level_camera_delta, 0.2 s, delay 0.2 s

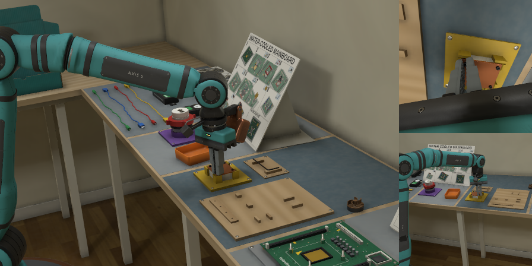R -11 728 1633, 0 100 0, -69 0 72, 5. Camera 763, -3 35 93, 100 8 0

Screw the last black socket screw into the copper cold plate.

R500500500500621500495
